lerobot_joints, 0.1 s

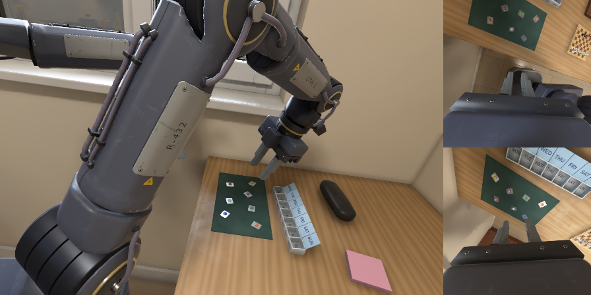R joints 36 10 -20 87 9 78 9, 315 -510 137, 14 31 -94, -90 -35 -25, 35. L joints -48 66 23 47 -13 80 -21, 345 -314 154, -21 -26 -94, -97 -5 23, 17. Torso joints 416. Camera -161 -328 452, 87 -15 -48, -10 -99 12
{"right_j1.pos": 35.7, "right_j2.pos": 10.0, "right_j3.pos": -19.8, "right_j4.pos": 86.7, "right_j5.pos": 9.0, "right_j6.pos": 77.8, "right_j7.pos": 9.2, "right_grip.pos": 32, "left_j1.pos": -47.9, "left_j2.pos": 66.2, "left_j3.pos": 22.7, "left_j4.pos": 46.7, "left_j5.pos": -12.7, "left_j6.pos": 79.7, "left_j7.pos": -20.5, "left_grip.pos": 15, "t1.pos": 415.7}

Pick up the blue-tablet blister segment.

{"right_j1.pos": 36.8, "right_j2.pos": 10.6, "right_j3.pos": -21.1, "right_j4.pos": 86.8, "right_j5.pos": 11.2, "right_j6.pos": 78.5, "right_j7.pos": 13.8, "right_grip.pos": 32, "left_j1.pos": -49.2, "left_j2.pos": 71.0, "left_j3.pos": 24.9, "left_j4.pos": 42.6, "left_j5.pos": -13.5, "left_j6.pos": 78.2, "left_j7.pos": -29.0, "left_grip.pos": 15, "t1.pos": 415.7}
